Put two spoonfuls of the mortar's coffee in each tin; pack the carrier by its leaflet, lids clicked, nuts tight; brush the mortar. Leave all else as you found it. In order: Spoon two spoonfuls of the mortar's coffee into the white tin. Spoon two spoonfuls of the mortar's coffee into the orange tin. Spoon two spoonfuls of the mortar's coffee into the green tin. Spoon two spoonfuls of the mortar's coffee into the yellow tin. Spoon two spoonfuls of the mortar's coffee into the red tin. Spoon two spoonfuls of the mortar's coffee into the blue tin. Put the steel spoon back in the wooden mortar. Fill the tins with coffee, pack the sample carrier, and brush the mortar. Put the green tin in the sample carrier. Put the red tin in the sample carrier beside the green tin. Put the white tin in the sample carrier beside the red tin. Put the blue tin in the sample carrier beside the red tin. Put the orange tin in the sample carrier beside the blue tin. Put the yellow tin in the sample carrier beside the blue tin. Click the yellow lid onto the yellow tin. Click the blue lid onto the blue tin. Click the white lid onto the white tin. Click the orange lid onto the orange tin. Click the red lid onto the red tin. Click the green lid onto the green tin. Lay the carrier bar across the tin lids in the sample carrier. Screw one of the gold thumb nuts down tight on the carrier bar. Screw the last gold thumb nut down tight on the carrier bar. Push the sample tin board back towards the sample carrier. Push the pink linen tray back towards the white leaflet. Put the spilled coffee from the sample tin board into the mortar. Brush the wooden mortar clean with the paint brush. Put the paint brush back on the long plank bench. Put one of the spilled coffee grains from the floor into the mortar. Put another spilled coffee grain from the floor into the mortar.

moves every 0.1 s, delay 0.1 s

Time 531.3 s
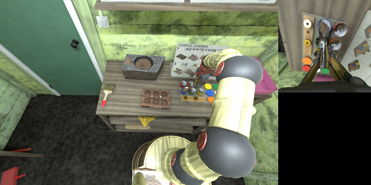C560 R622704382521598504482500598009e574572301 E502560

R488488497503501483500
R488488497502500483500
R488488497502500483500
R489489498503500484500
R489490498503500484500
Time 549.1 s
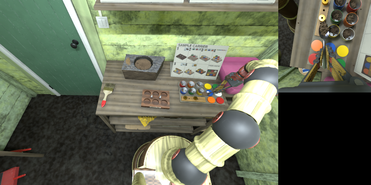C560 R661709369471596495483500598009e615591308 E502560

hold
hold
R498498499
R497498500
hold
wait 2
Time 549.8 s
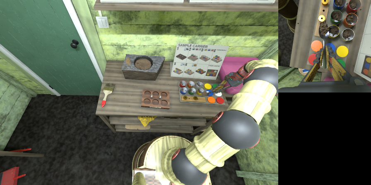C560 R660709369471596495483500598009e615590308 E502560

R499498505501500499500
R499498512501500497500
R499497519501500494500
R498497522502500493500
R497497518502500490500
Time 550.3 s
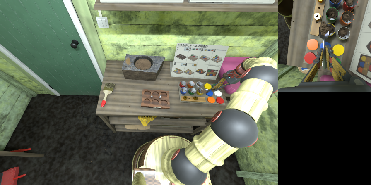C560 R660708377478597496482500598009e612591311 E502560

R496496511503500488500
R494494504503500485500
R493493499503500483500
R492492497503500482500
R491490497503500482500
